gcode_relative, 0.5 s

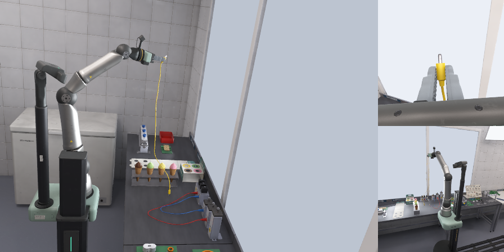R 209 -402 905, 38 -91 -14, -92 -38 0, 12. Base. Camera -1538 -220 1188, 92 -20 -35, -16 -98 13

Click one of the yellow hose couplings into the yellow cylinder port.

G91 G1 X-49.8 Y22.9 Z-100.4 A16.7 B6.6 C-4.7 S0.4
